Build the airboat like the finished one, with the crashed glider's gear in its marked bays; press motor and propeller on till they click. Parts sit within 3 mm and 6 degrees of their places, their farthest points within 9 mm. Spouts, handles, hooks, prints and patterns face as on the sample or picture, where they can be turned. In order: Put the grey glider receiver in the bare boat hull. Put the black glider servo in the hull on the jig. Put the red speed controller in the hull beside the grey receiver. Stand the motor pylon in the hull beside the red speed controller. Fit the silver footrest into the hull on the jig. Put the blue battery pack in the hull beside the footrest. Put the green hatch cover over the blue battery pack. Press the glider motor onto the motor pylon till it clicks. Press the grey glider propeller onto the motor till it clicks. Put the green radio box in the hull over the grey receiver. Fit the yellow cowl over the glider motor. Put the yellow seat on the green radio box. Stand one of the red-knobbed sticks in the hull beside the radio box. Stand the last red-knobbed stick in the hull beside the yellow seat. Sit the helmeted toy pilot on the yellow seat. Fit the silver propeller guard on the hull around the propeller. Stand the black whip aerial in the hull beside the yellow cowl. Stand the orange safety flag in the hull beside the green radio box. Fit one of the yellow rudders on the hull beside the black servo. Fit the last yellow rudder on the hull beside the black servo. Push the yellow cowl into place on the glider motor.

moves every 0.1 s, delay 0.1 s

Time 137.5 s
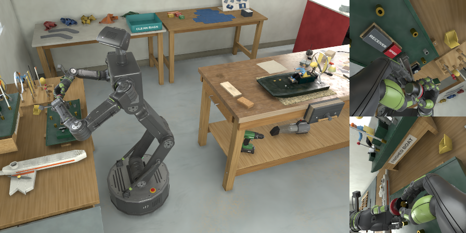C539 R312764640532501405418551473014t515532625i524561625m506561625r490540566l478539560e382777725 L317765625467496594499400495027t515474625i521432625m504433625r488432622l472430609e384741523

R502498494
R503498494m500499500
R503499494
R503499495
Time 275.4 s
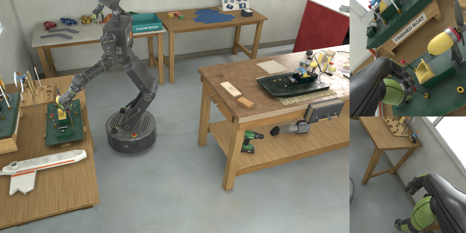C539 R329733897500600498434498425064t515507624i524586625m506587626r490541566l479539559e390739934 L336765602498600502595501531004t515462624i524443625m506443625r491460565l479461558e397714671

Ll500500501
R498502507500503500500t500512500i500488500m500488500 L500493503
R495505517500508500500e507503499 L500484505r500500501
R492510530499516499500t500511500i500490500m500489500e512506498 L501477516500503500500
R489514543499524499500t500505499i500498500m500497499e516508497 L500475535500508500500
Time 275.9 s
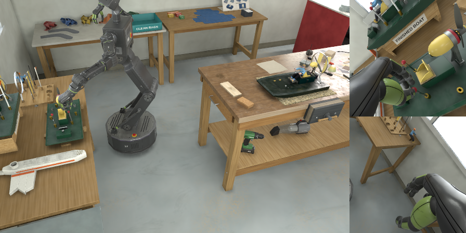C539 R328734900500600498430498428047t515516625i524577625m506578626r490541566l479539559e391740933 L337762603498600502595501532005t515463625i524443626m506443625r490460566l479461560e398713671

R486517551500530500500t500502500i500498500m500498500e514511496 L499477550500513500500
R485518555501535500500t500504499i500496500m500496499e510512495 L497480558500517500500
R485518555500537500500t501512498i499492499m500492498r500500497l500500498e507511495 L494484561500519500500
R484517554500537500500t500499500i500501500m501501500r500500501l500499500 L490486562500520500500
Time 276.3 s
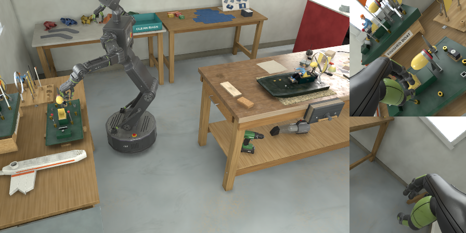C539 R323741920500600497407499463037t515521624i524573625m506573625r490541566l479539559e396745932 L337753621499600501599501515006t515463625i524443626m506443625r490460566l479461560e411708676

R484517552500537500500i500503500l500500501 L487488562501521500500
R484517551500537500500 L486488561501521500500
R484516552501537500500m500501500 L485489562501522500500
R485516553501537500500 L483490562501522500500
